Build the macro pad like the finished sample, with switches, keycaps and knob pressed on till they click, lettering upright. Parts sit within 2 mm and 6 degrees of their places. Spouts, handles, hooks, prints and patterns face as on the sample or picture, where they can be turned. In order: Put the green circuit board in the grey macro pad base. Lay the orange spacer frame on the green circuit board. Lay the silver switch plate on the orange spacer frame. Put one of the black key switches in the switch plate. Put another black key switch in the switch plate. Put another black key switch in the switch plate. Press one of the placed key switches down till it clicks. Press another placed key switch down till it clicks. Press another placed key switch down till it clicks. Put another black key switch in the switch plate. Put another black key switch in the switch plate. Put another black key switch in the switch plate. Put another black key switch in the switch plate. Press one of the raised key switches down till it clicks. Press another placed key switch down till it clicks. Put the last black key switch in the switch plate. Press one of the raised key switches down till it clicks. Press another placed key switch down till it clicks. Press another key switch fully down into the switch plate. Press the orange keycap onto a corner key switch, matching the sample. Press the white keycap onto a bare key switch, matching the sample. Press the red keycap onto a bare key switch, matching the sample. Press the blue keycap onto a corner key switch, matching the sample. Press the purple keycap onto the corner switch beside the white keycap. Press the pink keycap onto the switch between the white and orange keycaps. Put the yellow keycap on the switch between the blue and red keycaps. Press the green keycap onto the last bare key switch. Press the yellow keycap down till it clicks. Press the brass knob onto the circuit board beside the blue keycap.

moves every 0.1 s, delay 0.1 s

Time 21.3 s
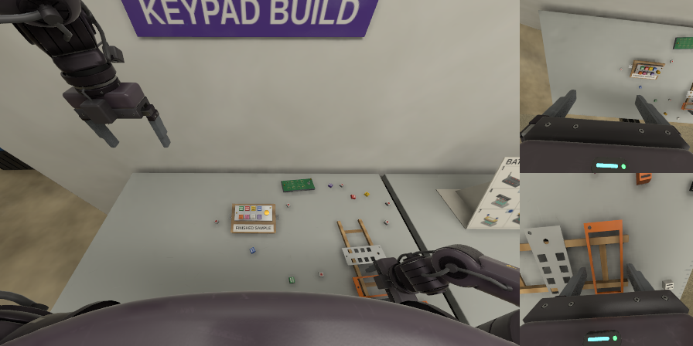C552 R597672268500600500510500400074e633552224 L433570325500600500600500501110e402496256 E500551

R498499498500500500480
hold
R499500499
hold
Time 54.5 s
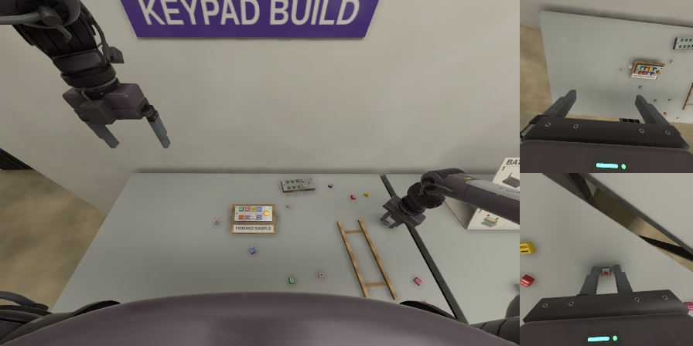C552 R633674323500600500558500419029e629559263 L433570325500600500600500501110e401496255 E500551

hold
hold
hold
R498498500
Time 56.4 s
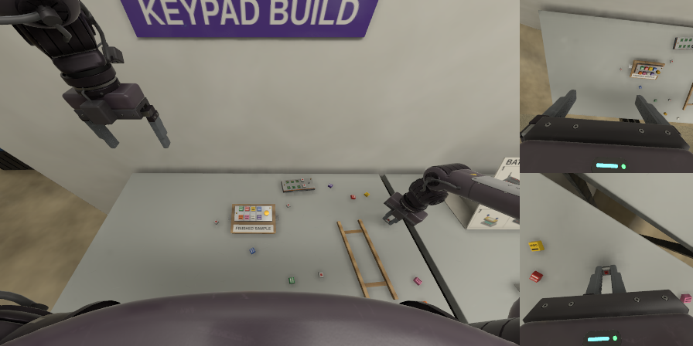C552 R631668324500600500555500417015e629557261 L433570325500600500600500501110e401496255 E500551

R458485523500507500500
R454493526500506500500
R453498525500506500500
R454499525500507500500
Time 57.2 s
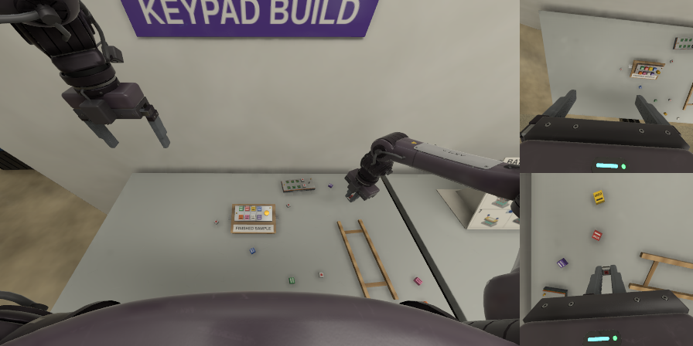C552 R594661345500600500538500407015e617557283 L433570325500600500600500501110e401496255 E500551

R454499526501506500500e465504533
R454499526501507500500
R454499525500507500500
R454499525500506500500
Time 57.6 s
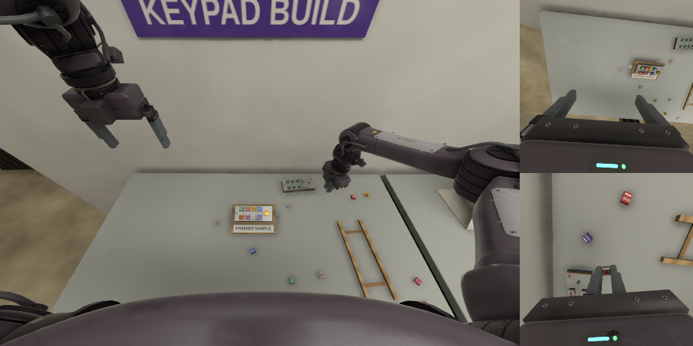C552 R573661357500600500528500404015e603560296 L433570325500600500600500501110e402496255 E500551

R455500525501506500500
R459502523501507500500
R466505518500507500500
R476509513500505500500
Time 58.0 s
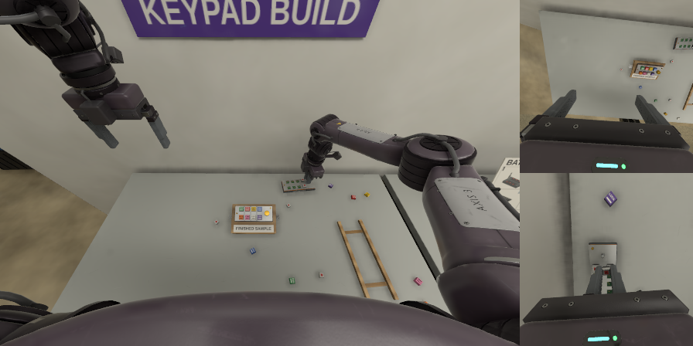C552 R554662368500600500518500402015e582564306 L433570324500600500600500501110e402496255 E500551

R488512506501504500500
R497510501501503500500
R501505498
hold
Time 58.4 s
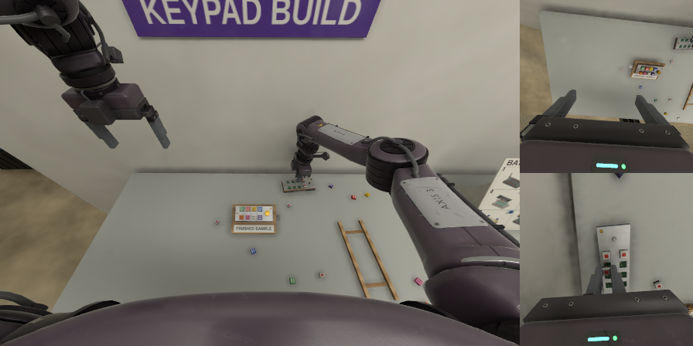C552 R547667372500600500511500401015e571568308 L433570324500600500600500501110e402496255 E500551

hold
hold
hold
R501499498
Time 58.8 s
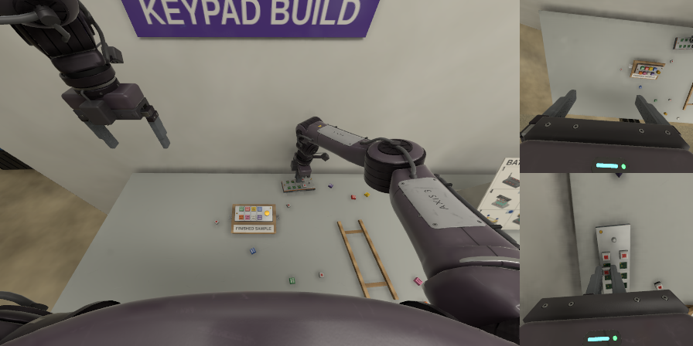C552 R546667372500600500511500401015e570568308 L433570324500600500600500501110e402496255 E500551

R502499497
R503499496
hold
hold
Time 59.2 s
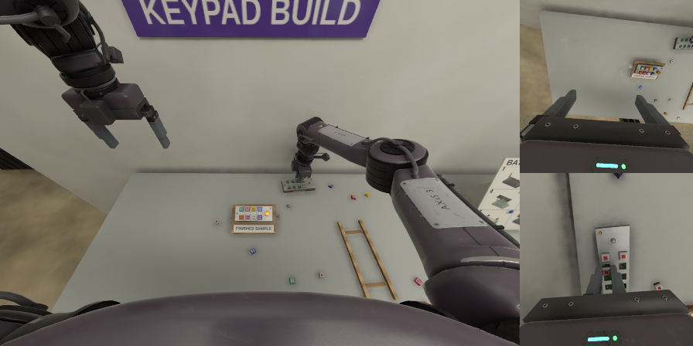C552 R547667372500600500512500401015e571568308 L433570324500600500600500501110e402496255 E500551

hold
R500501498
R501502498
R501504497
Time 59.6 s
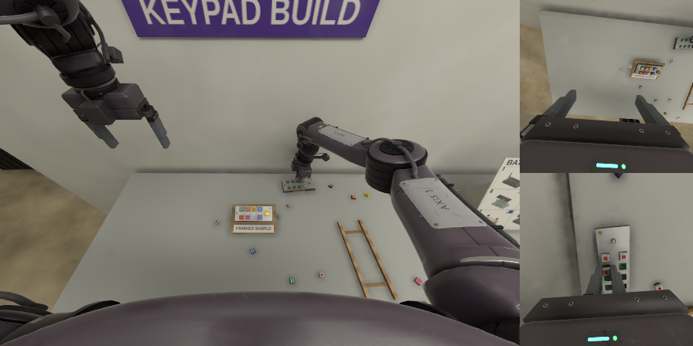C552 R547668372500600500512500401015e571568308 L433570324500600500600500501110e402496255 E500551

R501505497
R501507498
R501509498
R501508498
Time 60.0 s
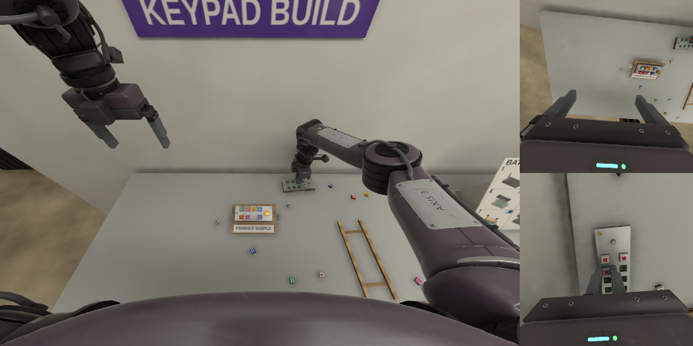C552 R547670372500600500512500401015e570570308 L433570325500600500600500501110e402496255 E500551

hold
hold
hold
R501503498
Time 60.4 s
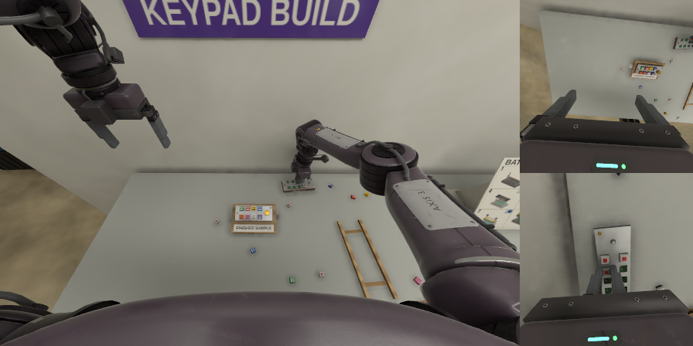C552 R547670373500600500511500401015e568570309 L433570325500600500600500501110e402496256 E500551

R501500498500500500510
R501499498500500500507
hold
hold
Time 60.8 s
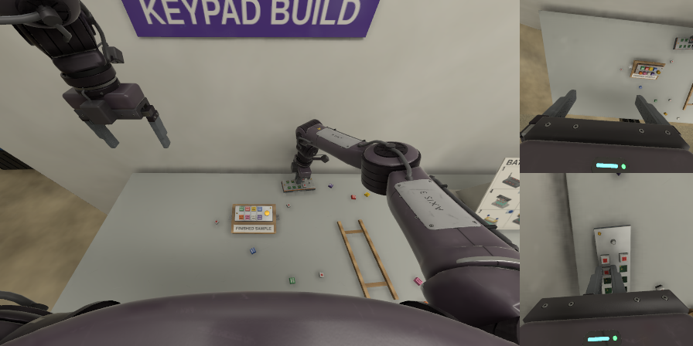C552 R547670372500600500512500401015e569570308 L433570325500600499600500501110e402496255 E500551

hold
hold
R501498497
R501495497
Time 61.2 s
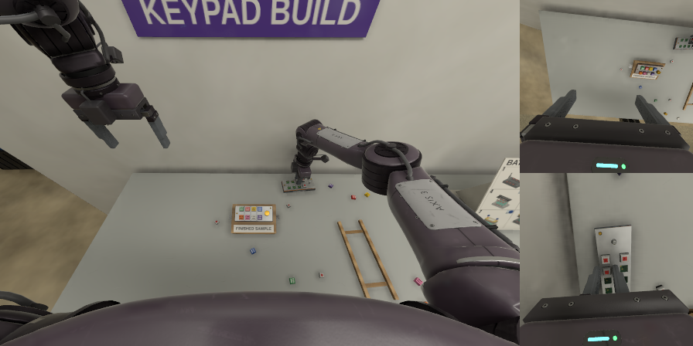C552 R547670372500600500512500401022e569570308 L433570324500600500600500501110e402496255 E500551

R501491498
R501489498
R500490498
R501494498
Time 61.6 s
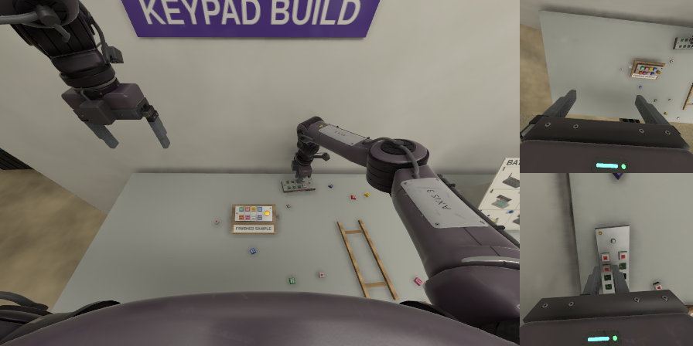C552 R547666372500600500511500401022e571568308 L433570324500600500600500501110e402496255 E500551

R501497497
R501499497
R501499498500500500488
hold
hold
